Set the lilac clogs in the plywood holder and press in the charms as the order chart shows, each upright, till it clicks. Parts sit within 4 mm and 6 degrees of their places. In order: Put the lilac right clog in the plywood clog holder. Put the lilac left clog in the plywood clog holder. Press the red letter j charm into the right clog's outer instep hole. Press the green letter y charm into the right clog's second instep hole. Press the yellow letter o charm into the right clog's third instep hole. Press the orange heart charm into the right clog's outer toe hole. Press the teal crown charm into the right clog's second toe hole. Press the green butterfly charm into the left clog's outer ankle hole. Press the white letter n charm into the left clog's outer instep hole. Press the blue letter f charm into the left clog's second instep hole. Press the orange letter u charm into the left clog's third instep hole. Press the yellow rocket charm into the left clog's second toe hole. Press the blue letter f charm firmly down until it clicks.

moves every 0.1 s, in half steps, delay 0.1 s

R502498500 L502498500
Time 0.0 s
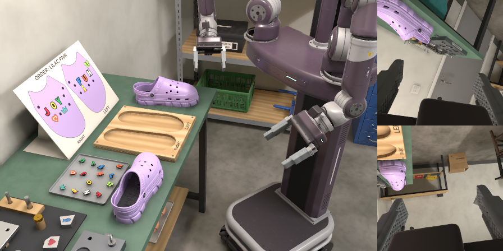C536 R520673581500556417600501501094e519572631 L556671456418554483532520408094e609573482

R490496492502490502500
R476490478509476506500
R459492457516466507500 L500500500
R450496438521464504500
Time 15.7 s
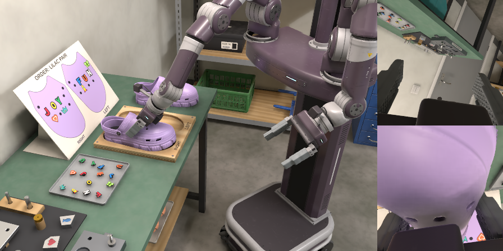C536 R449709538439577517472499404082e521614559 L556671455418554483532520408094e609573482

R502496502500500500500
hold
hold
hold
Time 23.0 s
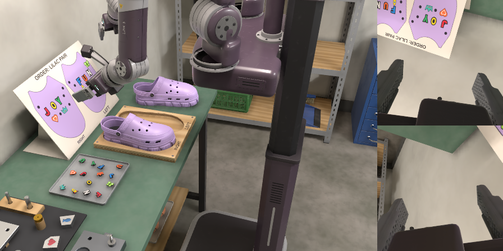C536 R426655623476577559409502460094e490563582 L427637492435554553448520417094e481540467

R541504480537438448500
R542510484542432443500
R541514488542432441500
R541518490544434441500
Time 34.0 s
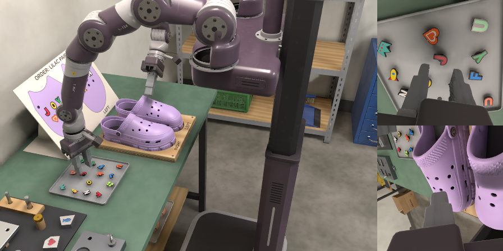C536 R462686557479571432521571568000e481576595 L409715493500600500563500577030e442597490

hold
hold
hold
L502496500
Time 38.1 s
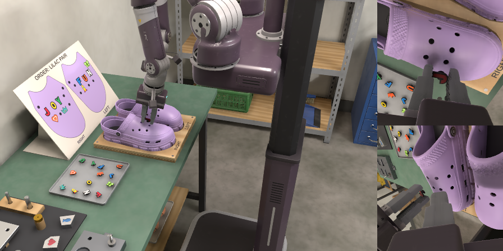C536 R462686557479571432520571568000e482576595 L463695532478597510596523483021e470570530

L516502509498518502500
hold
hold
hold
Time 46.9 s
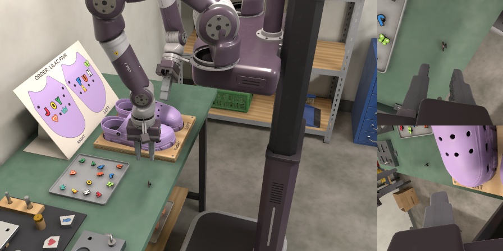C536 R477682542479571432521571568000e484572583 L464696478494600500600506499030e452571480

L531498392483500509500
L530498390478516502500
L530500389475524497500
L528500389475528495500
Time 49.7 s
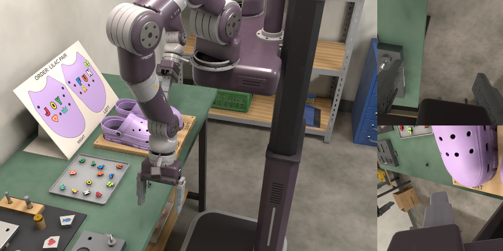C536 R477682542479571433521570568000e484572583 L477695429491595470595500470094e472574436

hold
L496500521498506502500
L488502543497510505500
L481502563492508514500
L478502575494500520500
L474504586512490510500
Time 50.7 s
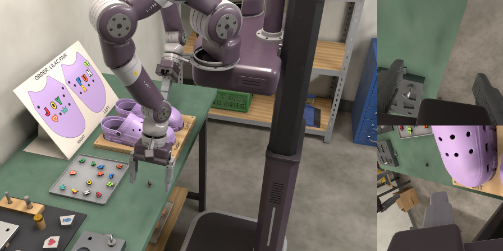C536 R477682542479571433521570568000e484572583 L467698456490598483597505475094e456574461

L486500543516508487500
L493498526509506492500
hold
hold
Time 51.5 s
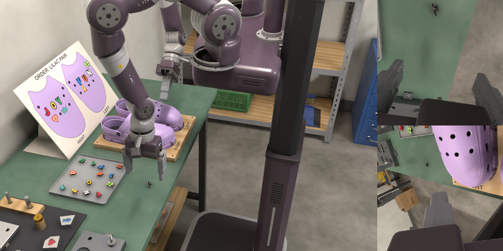C536 R477682542479571433521571568000e484572583 L464698464498600493596500471094e454573464

hold
hold
hold
R497492517494510499500 L496514513500498502500
R488488535486520499500 L491532528503488506460
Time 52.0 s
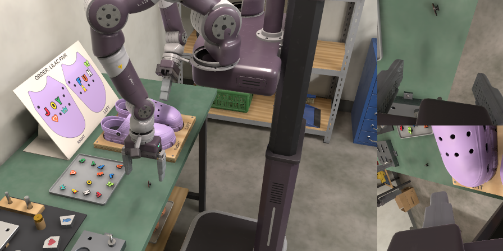C536 R477681542479571432521571567000e484572583 L464698464497600493596500471094e454573464

R471494550474524501500 L485546541506462509460
R457506555468518502500 L481550548510436510460
R453514552488500502500 L481552550511436504460
R457518543514484501500 L482548544510450498460
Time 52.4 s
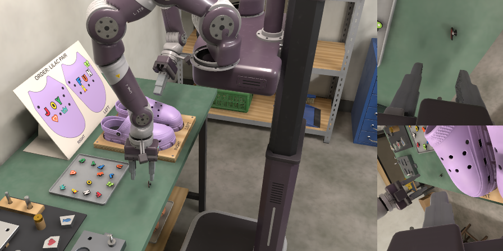C536 R470681552470558424530581550000e485578596 L460709473494600497600506502032e451582471

R462516527527478501500 L486540533507476493483
R470516514527480501500 L490532524504498491500
R483508505519488503500 L496530513503504493500
R494502503 L501530506
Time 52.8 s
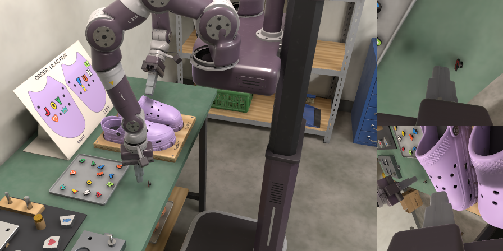C536 R462685557479570431521572566000e482577596 L457717479499600500599501516000e449591478

L505524503
L509516502
L513508502
L510502500
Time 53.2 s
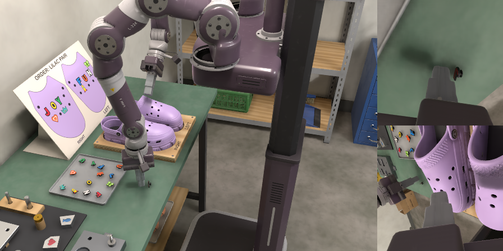C536 R462685557479571432520571568000e481576595 L458722480500600500599500516000e449596479

L510498500
L511498502
L513498502
L513498502
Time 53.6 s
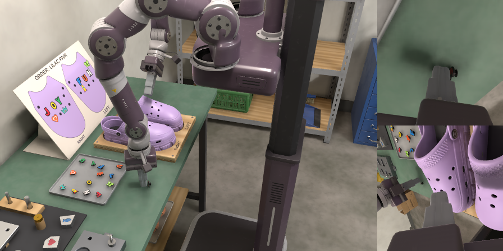C536 R461685557479571432520571568000e481576595 L459722480500600500599500516000e450597479

L513498502
L511498502
L511498502
L511498502
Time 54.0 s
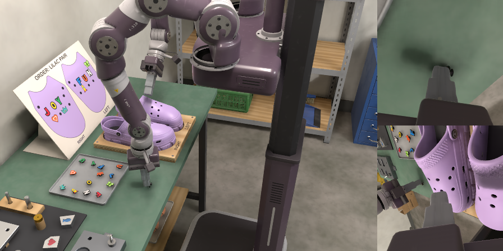C536 R462685557479571432520571568000e481576595 L461722481500600500599500516000e450597479

L508492500
L508484500500500500526
L515476503
L523474504
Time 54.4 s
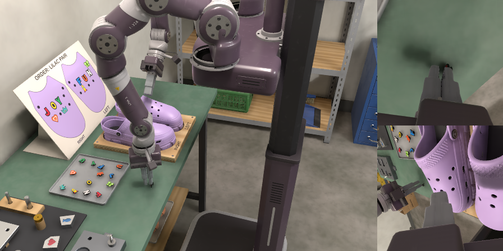C536 R461685557479571432520571568000e481576595 L463720481500600500599500516021e450596480

L517482503
L506494501
hold
hold
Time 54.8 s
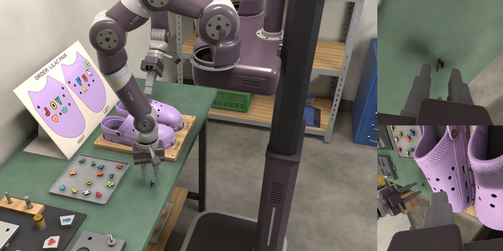C536 R462685557479571432520571568000e481576595 L465718481500600500599500516026e450593480

L502498500
hold
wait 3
L504502501500468500500
L504502501498434498508
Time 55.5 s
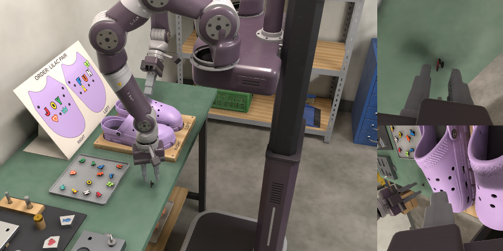C536 R462685557479571432520571568000e481576595 L466718481500600500599500516026e450593480

L504502501497416496500
L504500501497410496500
L504500501497406496500
L502500500497406496500
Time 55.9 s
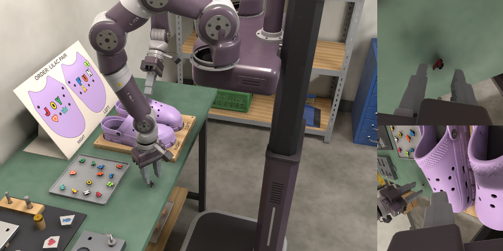C536 R461685557479571432520571568000e481576595 L466718482502600500570499571034e450594481

L500500500497404496500
L502500500495408495500
L504500499493420485500
L504500499492438471500
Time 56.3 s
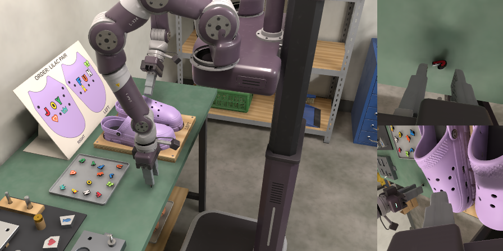C536 R462685557479571432520571568000e481576595 L466719481505600500517499599034e450594481

L502500502495464454500
L502502502501486443500
L502500500508492437500
L502500500513490441500
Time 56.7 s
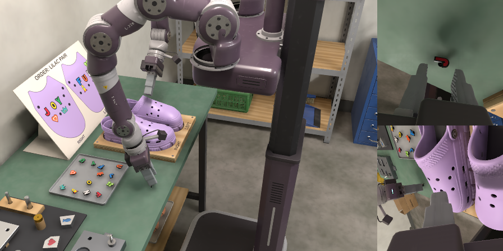C536 R462685557479571432520571568000e481576595 L467719482533594502487503599034e446596480

L502506500511494463500
L504512499506498487500
L504514501
L504510501500500500500
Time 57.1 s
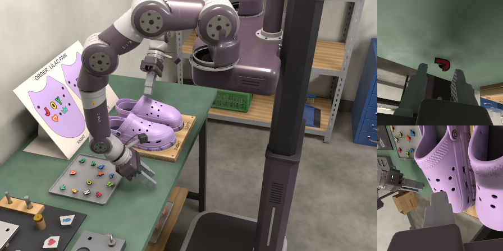C536 R461685557479571432520571568000e481576595 L466721482558581510483500599034e445606476

hold
hold
hold
L502500502
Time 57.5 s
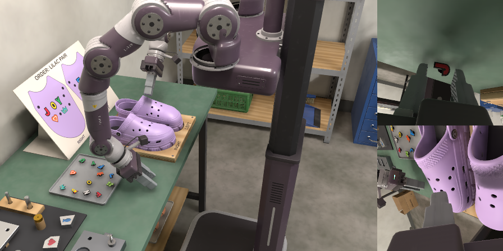C536 R461685557479571432520571568000e481576595 L467722482558581510483500598034e445608476

L502502502
L502504502
L500504500
L500504500
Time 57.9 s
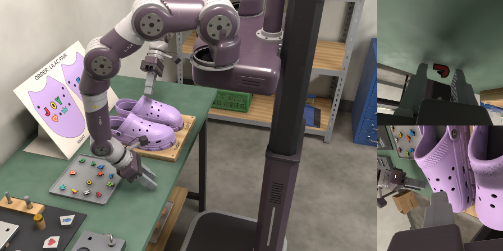C536 R462685557479571432520571568000e481576595 L467723482558581510483500598034e445609477

L502502500
L504502499
L504504499
L502498500
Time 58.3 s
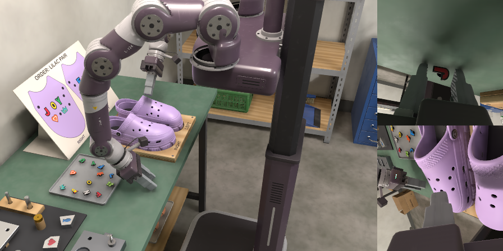C536 R462685557479571432520571568000e481576595 L467723482558581510483500599034e445610477

hold
hold
hold
L502498502
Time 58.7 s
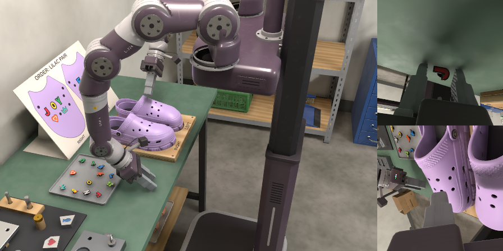C536 R461685557479571432520571568000e481576595 L467723482558581510483500598034e445609477

hold
hold
L504500501
L506500501498500500466
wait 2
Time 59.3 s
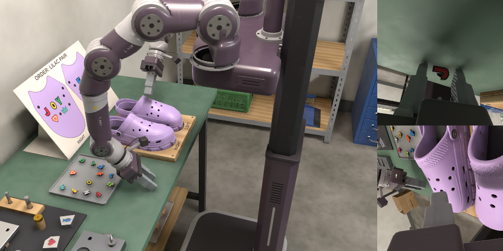C536 R461685557479571432520571568000e481576595 L467723482558581510483500599024e445609477

hold
L502498500
L502492500
L500484502500502502500
L490480512498510513500
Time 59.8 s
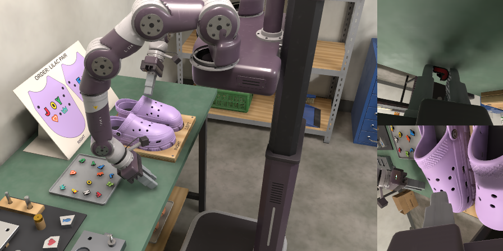C536 R461685557479571432520571568000e481576595 L467723482558581510483500598021e445609477

L482482522496518523500
L476484525493522538500
L478488523493520548500
L481492518497514547500
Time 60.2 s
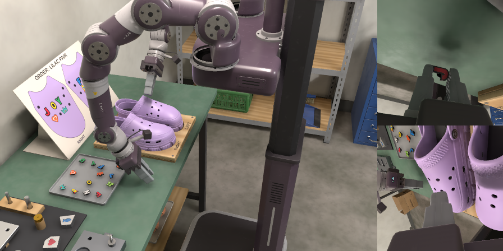C536 R461685557479571432520571568000e481576595 L464720485545589501493502600021e444600484

L484496511501508538500
L483498507504504534500
L483500507504504530500e582490501
L487500505501502526500e601496497
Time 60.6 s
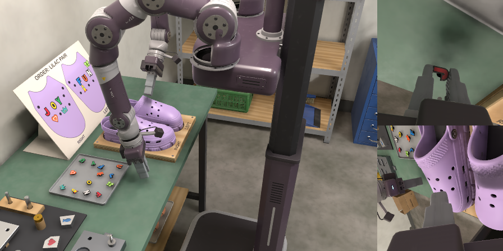C536 R462685557479571432520571568000e481576595 L459719488517599498500502600021e448593489

L496500503500502520500e591502495
L501502504501500518500
L497502507503500518500e544504498
Re502500500 L492500501501500518500e518502499
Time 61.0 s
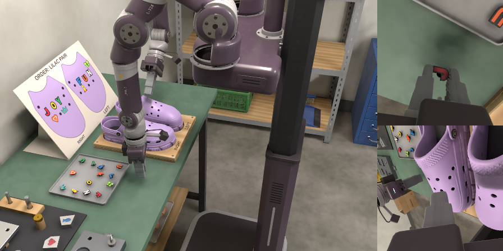C536 R462685557479571432520571568000e481576595 L456719490499600500501500600021e468594488

L491502496500502520500
L487506496500502531500e504512501
L480512500501502547500e503528506
L486514499502502540500e497534505
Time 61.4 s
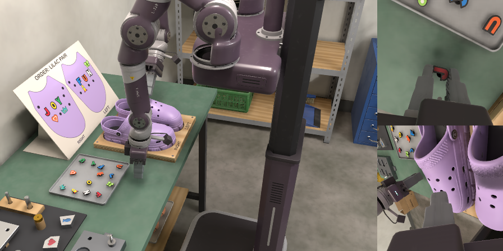C536 R461685557479571432520571568000e481576595 L454720489485599500502500600021e469595488

L496512499e494528503
L500508500
L502504502
hold
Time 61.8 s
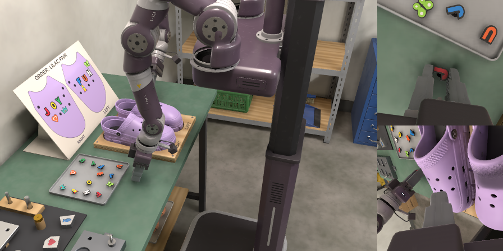C536 R462685557479571432520571568000e482576595 L452723489467594501503500600021e469600489

hold
hold
L502500500500500498500
Re498500500 L500502498499502494500e486502501
L500504498
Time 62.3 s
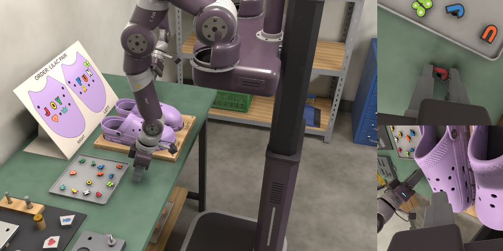C536 R462685557479571432520571568000e482576595 L452723489468595501503500600021e468600489

Re496500501 L502504500e486504501
L502504502
hold
L502498500
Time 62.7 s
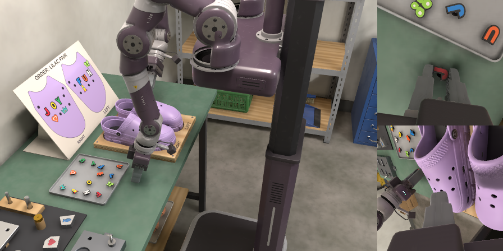C536 R461685557479571432520571568000e481576595 L452724489470595501504501600021e466601489

hold
hold
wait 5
L502498500500500500511
hold
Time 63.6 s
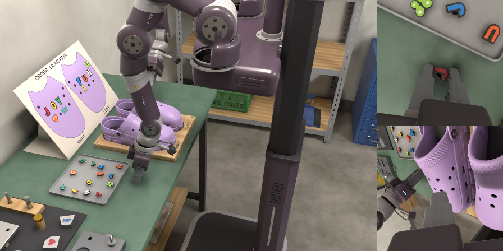C536 R462685557479571432520571568000e481576595 L452724489470595501504501600021e466601489

Le492502501
hold
L502498500499500496500
L498494500501498484500
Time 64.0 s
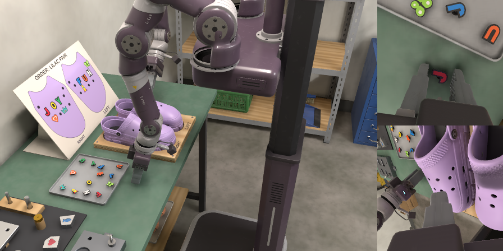C536 R462685557479571432520571568000e481576595 L452724489470595501504501600032e465601489

L498488500500498467500
L498486500498498460500
L498484500498498460500
L498488500499498474500
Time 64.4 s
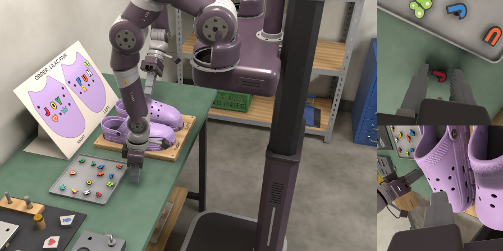C536 R462685557479571432520571568000e481576595 L451723489488599500503500600032e461597489

hold
hold
hold
L506500499500520500500e484502501
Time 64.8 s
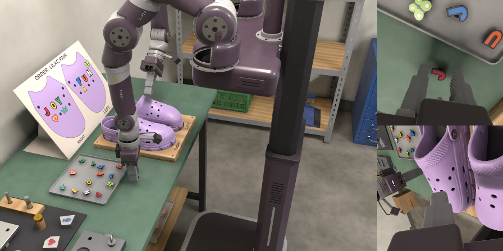C536 R461685557479571432520571568000e481576595 L451721489500600500502500600032e458595489

L510504498500538500500
L510510498500532500500
L506512499
L502510500
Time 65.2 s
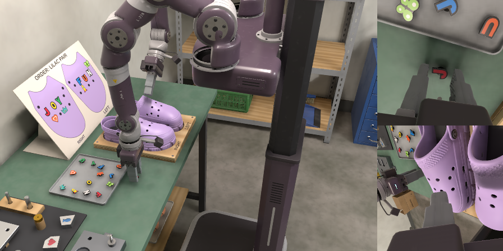C536 R461685557479571432520571568000e481576595 L452723489500600500520500598032e457596489

L502508500
hold
hold
hold
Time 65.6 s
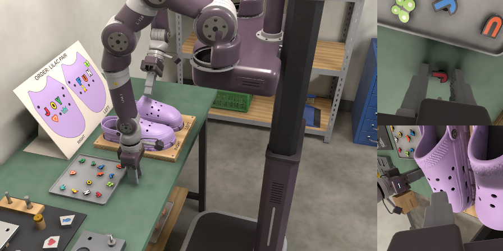C536 R462685557479571432520571568000e481576595 L452725489500600500521500598032e457598488

L502498500500500500469
hold
hold
hold
L503488506500502500500
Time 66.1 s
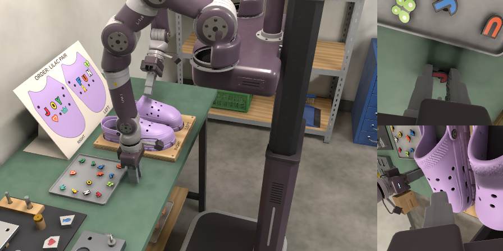C536 R462685557479571432520571568000e481576595 L452725489500600500521500598021e457598488

L505466517500508502500
L510444533501516508500
L515430548503524516500
L520422561501542518500
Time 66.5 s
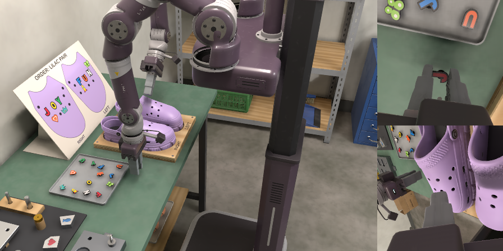C536 R461685557479571432520571568000e481576595 L453717494496600500529501596021e458592492

L519422570499566516500
L520428572496584513500
L520434574492598510500
L518444576490602510500
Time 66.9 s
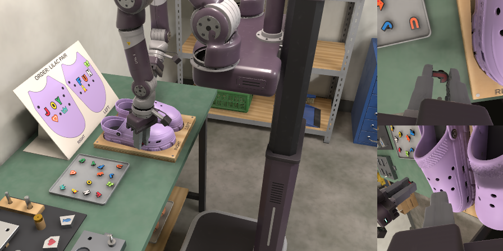C536 R462685557479571432520571568000e481576595 L458699510485599503576510564021e467574508

L522456581490604510500
L523476581490600510500
L525500579490594510500
L523512569492582512500
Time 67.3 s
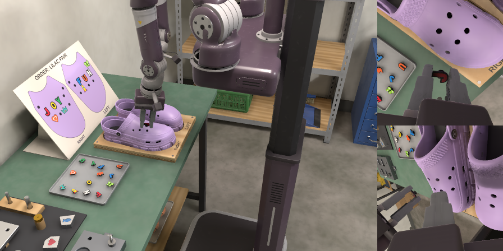C536 R462685557479571432520571568000e481576595 L462694525481598506598519505021e473568519

L515514556496564511500
L507510539498544509500
hold
hold
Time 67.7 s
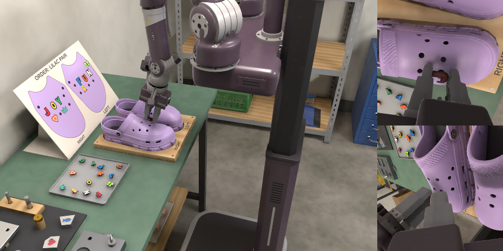C536 R462685558479571432520571568000e481576595 L464696536477597510590525465021e478572529

hold
hold
hold
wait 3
L498508488502500498500
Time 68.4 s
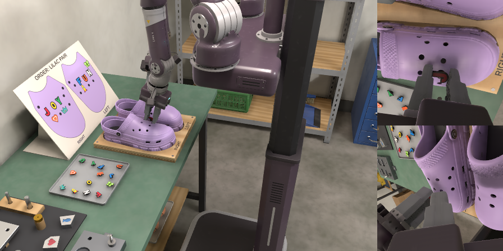C536 R462685558479571432520571568000e481576595 L464696536477597510590525465021e478572529

L494516479
L493518483502500500500
L497512493
L500510500
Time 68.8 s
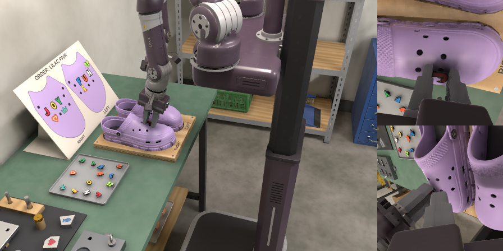C536 R461685557479571432520571568000e481576595 L462700533478597511591525465021e475575527

L500508502
hold
hold
hold
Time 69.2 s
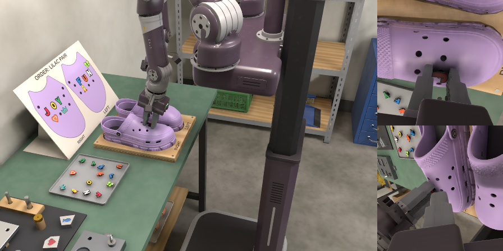C536 R462685557479571432520571568000e481576595 L463700533478597511590525465021e475576527

L500502498
L502500498500500500510
L502500498500500500507
hold
L502498500
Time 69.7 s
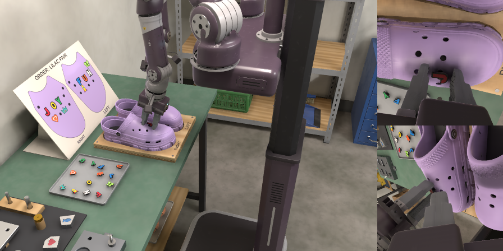C536 R462685558479571432520571568000e481576595 L462701533478597511591525465028e475576527

L502496500
L504488499
L506482497502498500500
L506486501504480497500
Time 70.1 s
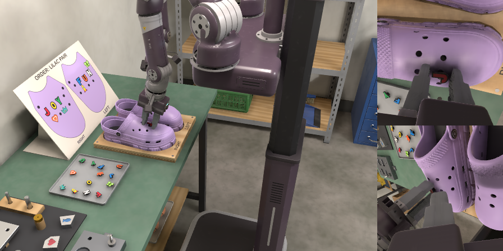C536 R462685557479571432520571568000e481576595 L463700533478597511591525465028e475575527

L503492507507464497500
L501496508506472497500
hold
hold
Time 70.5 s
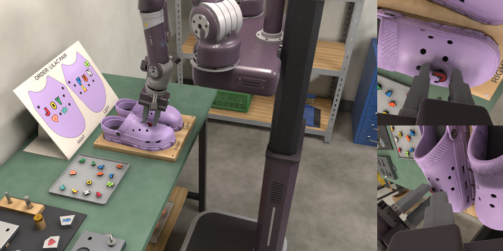C536 R462685557479571432520571568000e481576595 L463698534478597511596524482028e477573527

hold
L502500498498500502479
L503500495495500505500
L501500496
